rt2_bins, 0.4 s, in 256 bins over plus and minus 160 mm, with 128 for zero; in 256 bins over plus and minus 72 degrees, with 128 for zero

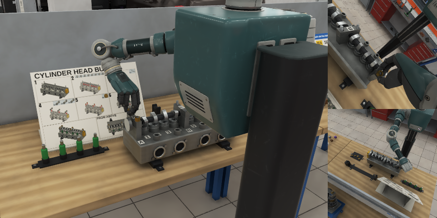R 507 55 176, 0 0 -100, -94 -33 0, 8, tips 14 36 124, 24 62 125, 6 55 125, -10 41 56, -22 41 51. Base. Camera -425 442 640, 79 -45 -42, -48 -88 3

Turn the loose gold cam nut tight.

0 129 127 129 128 128 48 255 128 128 128 128 128 128 128 128 128 128 130 127 128 129 127 128 128 128
